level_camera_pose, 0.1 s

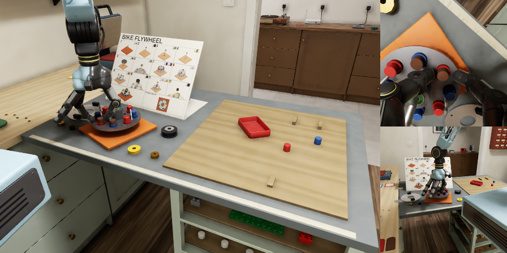R -307 395 810, -2 100 0, -99 -2 -14, 30, tips 0 -28 176, 30 122 159, 0 26 178, -30 124 157. Camera 474, -1 48 88, 100 2 0
R423599452498600500401498486030t500500500i500500500m500500500r500500500

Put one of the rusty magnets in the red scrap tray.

R423599452498600500401498486016t500509500i500502498m500492500r500501500
